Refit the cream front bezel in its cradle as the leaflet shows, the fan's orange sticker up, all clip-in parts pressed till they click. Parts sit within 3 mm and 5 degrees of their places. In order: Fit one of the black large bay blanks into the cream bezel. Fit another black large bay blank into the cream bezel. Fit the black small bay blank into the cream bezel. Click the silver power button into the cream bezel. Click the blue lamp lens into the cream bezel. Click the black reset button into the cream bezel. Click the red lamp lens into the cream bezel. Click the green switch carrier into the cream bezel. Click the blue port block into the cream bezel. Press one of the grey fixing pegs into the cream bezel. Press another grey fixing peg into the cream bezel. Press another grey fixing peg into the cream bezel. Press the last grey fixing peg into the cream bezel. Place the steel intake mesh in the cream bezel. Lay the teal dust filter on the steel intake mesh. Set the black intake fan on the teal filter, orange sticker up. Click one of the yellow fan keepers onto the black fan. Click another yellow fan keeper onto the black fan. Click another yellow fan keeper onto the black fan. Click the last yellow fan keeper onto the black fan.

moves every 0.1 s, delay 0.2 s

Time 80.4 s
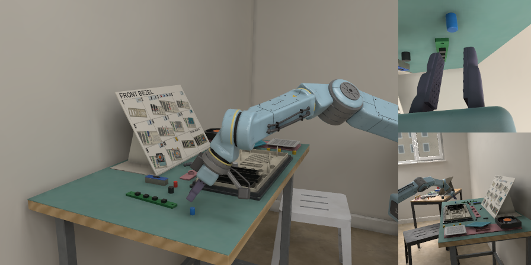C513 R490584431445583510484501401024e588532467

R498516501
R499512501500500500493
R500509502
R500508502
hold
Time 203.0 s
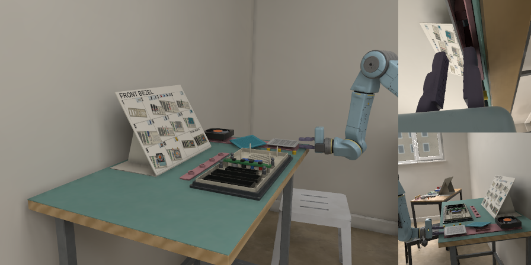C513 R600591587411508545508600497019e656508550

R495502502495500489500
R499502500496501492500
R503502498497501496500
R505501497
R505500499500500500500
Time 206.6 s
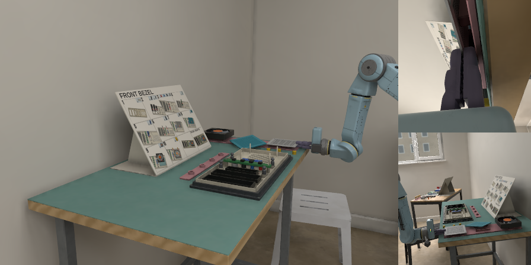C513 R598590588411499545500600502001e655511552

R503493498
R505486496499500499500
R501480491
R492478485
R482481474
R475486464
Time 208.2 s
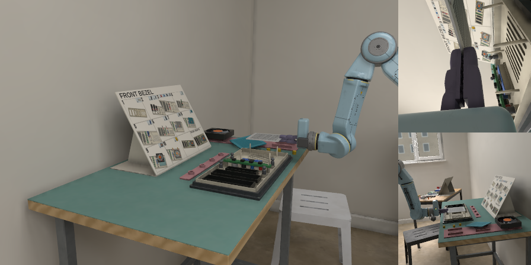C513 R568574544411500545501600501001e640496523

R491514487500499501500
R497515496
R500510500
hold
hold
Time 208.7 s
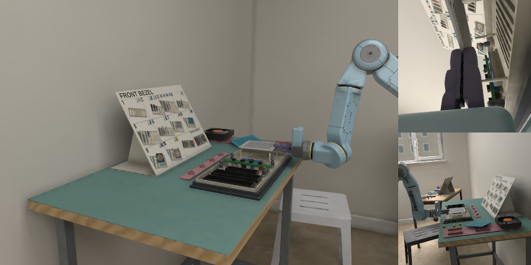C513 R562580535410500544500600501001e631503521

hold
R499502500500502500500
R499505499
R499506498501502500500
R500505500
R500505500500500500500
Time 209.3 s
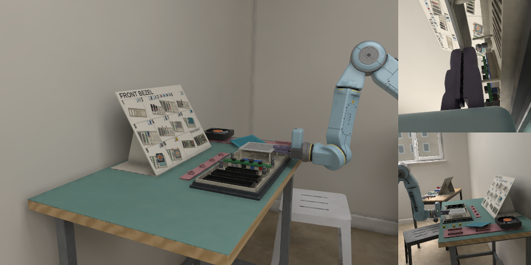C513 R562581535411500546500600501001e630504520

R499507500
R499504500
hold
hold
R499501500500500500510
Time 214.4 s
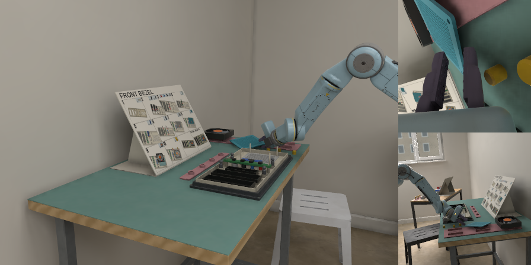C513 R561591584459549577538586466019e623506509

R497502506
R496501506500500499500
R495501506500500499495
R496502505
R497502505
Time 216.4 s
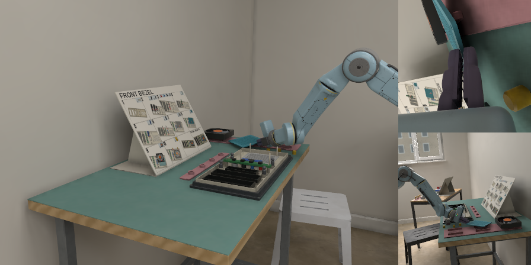C513 R558588588452534581529593477003e622508513

R499489499507498509500
R499489500508499509500
R500490501508500509500
R500490500508500509500
R501489500507499509500
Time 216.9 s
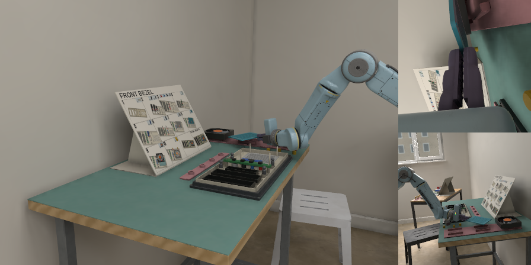C513 R557582588446514583512599491002e623509515

R500484500505499506500
R500480498503499504500
R502481484502494502500
R504486470501487501500
R505491459500482500500e518479498
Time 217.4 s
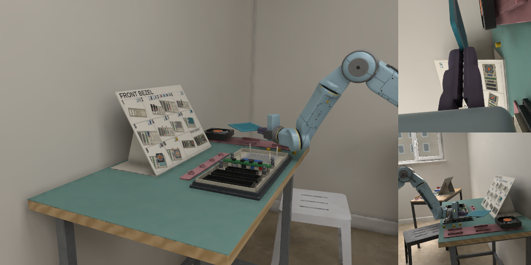C513 R558574587443499582501600501002e623509515

R507498453500480500500
R508502450500478500500
R507504450500478500500
R508505450499478500500
R507506451499478500500
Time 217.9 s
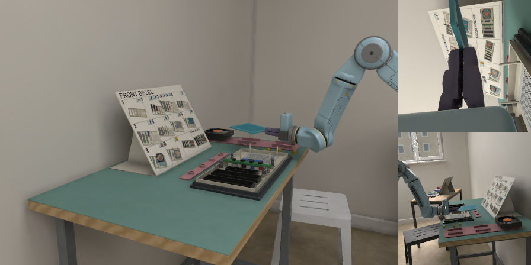C513 R561571563418499558500600502002e631499512

R507509456500480500500
R506513463500484500500
R504517478500490499500
R501518492
R500512499500499500500
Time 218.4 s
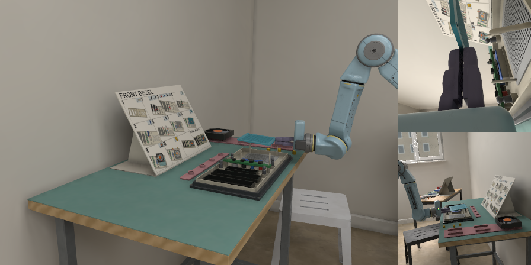C513 R565576540404499527500600501002e632498513

hold
hold
hold
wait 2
R501500500498502498500
R502501499497503496500
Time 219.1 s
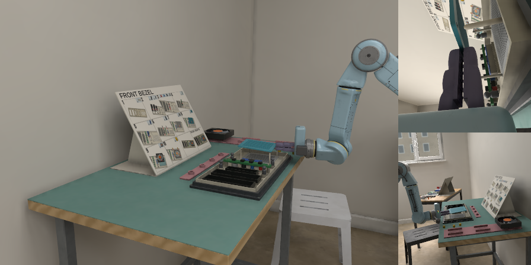C513 R565580539403500525500600501002e630501516

R503500498497503496500
R503500499497503496500
hold
R500500500500501499500
hold
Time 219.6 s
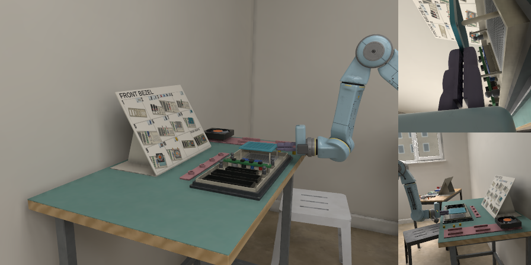C513 R566580538405507530506600496002e632498512

hold
R500502500
R500504499501501501500
R499506500
R499506500
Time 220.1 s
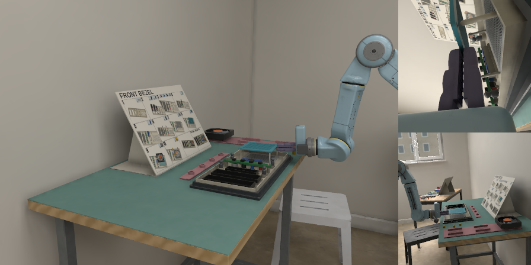C513 R566581538405507531506600497002e631499512

R500506500
R500507500
hold
hold
hold
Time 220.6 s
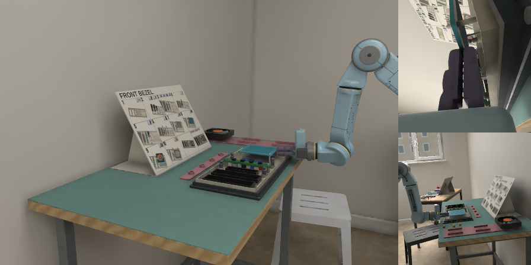C513 R566584538405507531506600497002e629501513

R499500500500500500510
R499500500500500500506
R500500500
hold
R500501500500500498500
R500503500499500494500
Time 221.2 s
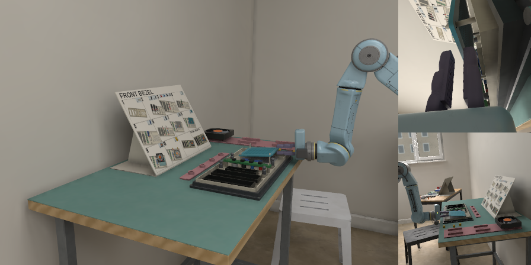C513 R566584538405507531506600497012e629501513

R501504500498500490500
R501504501497500488500
R501504501496500487500
R500503500496500487500
R499503500496500487500
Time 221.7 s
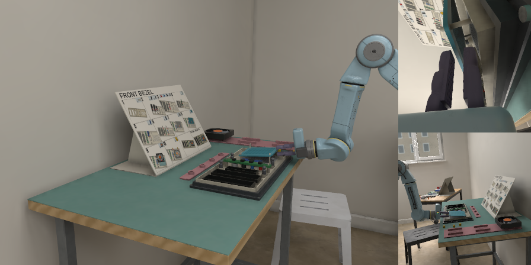C513 R566586539407520531519598494012e631497509

R498504500496500486500
R498505501496500486500
R499504500495500487500
R500503500496500488500
R502501500496500488500
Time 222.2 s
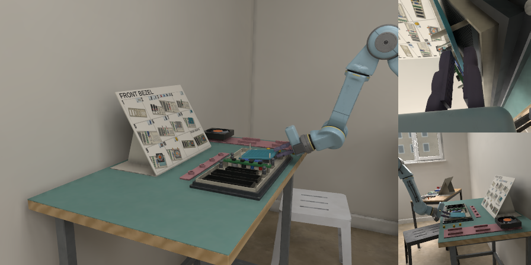C513 R565588539415545528543590487012e635491504

R504500499497500490500
R506497498498500492500
R505497498498500495500
hold
R501500500
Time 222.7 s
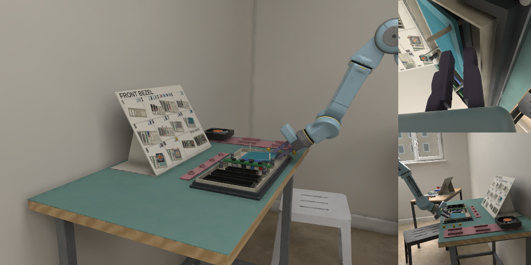C513 R567588538426563525560578481012e641486502

hold
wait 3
R499501500
hold
hold
hold
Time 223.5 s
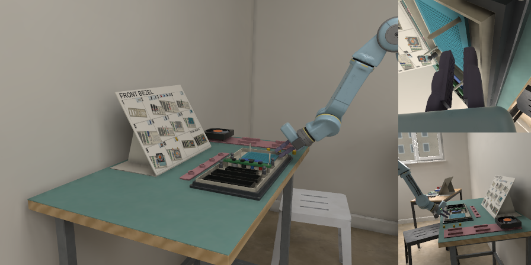C513 R567588538427564524560577481012e641486502

R505491498
R510482496
R510475497
R504474500500500499503
R497476510500502500500
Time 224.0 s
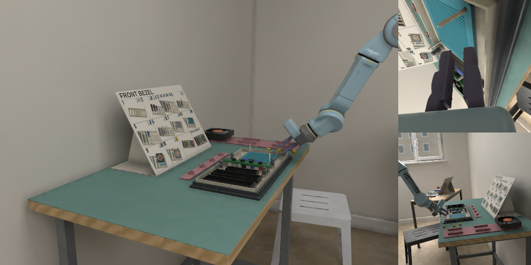C513 R570583537427563524560577481012e644484501

R490482522501503501507
R482494536501504502500
R478504545501506503506
R476509549501507503500
R476508549501506503506
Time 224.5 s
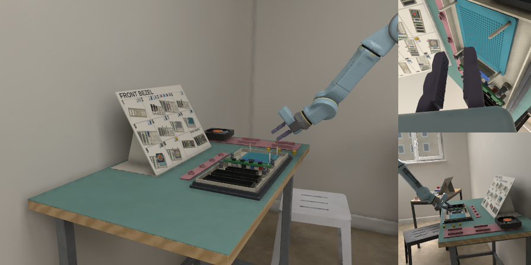C513 R565575549427562529558579478021e649481503

R476507550501506503500
R476507549502506503506
R476506548502506503500
R476506550502507503504
R477506549502507504500
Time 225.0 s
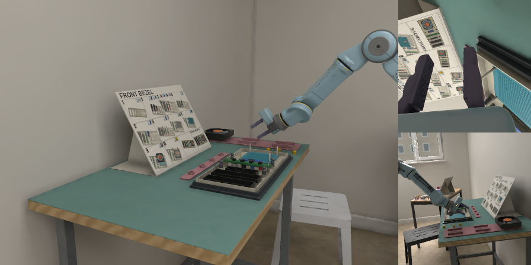C513 R551579579428557540551582473037e637497520

R476506549502506504500
R476506550502506503500
R476505549502506503500
R477507546502506503500
R480510541502506502500
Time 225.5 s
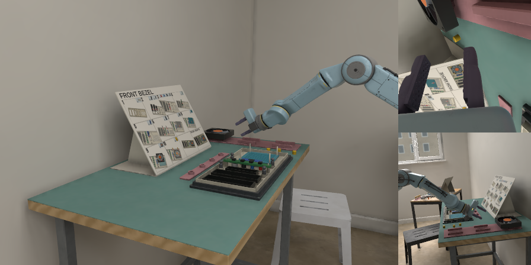C513 R539582603430552549543585471041e631512532

R487516524
R495519509501501501500
R499513501
hold
hold
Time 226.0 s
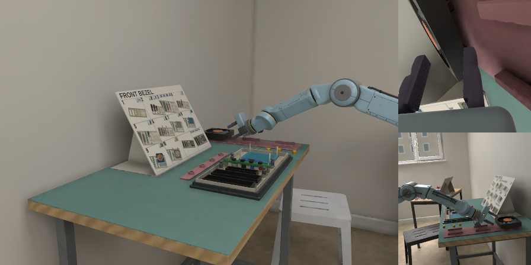C513 R533589617433550554539587470041e626533542

hold
R496502502
R494504504
R494505505
R495501504
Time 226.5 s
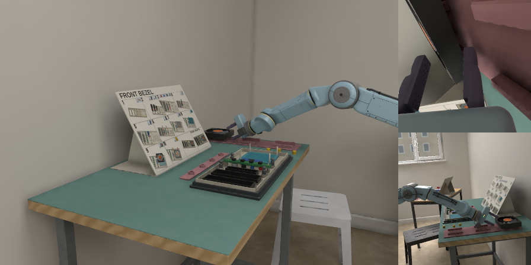C513 R532590618432549555539587470041e625534542

R495501504
R495501504500500500494
R496500504
R497500503
R498500502500500500465
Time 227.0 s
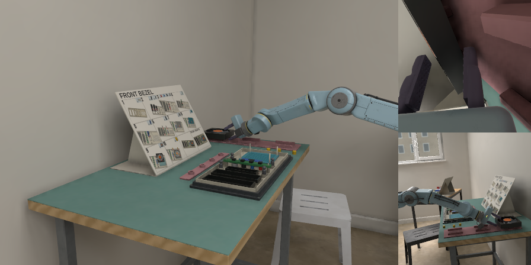C513 R529591620433550555539587470037e625541545

hold
R500500500
hold
hold
hold
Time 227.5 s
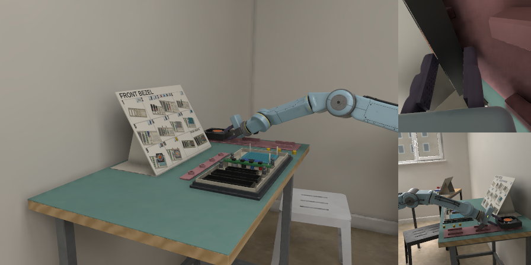C513 R528591621432549555539587470031e625543545

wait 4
R501501499
hold
hold
hold
R500495500501500502500
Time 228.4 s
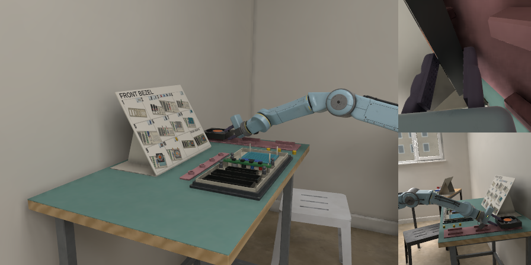C513 R528590621432549555539587470030e625542545

R500488500503500505500
R500483500505500506500
R500482499506500507500
R500481500506500507500
R500480500506500507500
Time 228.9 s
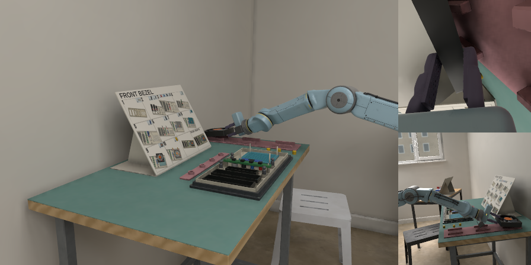C513 R528586621429541557533591476026e624539542

R500480501505500507500
R500480498504500506500e499490492
R504482490499500506500
R508483477494500507500
R513490464489500509500
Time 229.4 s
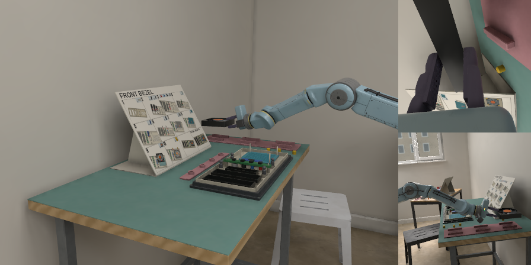C513 R529574619424526559520596482026e621530535

R516498456486500511500
R517501453487500511500
R517501451489500509500
R518501451491499507500
R518500451493499505500
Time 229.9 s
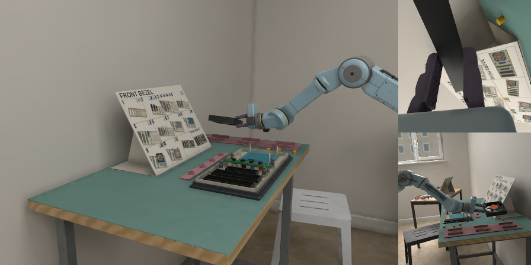C513 R537572599420524555503593464026e626514526

R518500452495500503500
R517500452
R517500452501499499500
R518500451504499497500e507481472
R518499451506500495500e506482469
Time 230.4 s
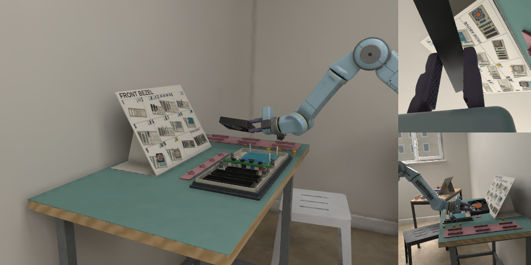C513 R547571572418523552497589455026e631499514

R518498452508500493500
R518498453511500491500
R519499453514500489500
R517499456514500489500
R515501461513500490500
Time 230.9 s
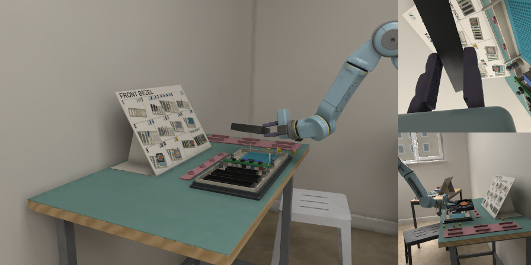C513 R558570544422525557510595472026e635488491

R509509475509499493500
R502515490
R499512498501500499500
hold
R500500499
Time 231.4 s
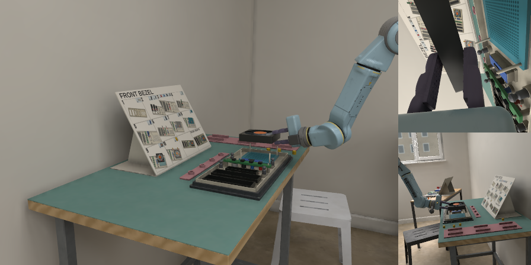C513 R562574533424526560521597484025e634488482

hold
R500501500
R500506500501499501500
R499511499502499501500
R499513499502499501500
R500512499502500501500
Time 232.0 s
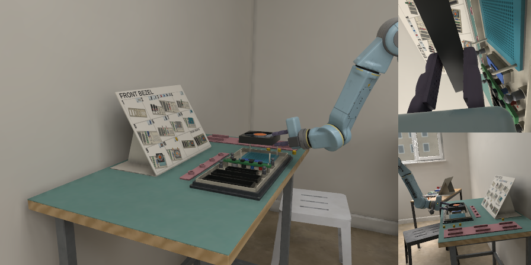C513 R562576532424525560521597485025e632490482

R500508500
hold
hold
hold
hold
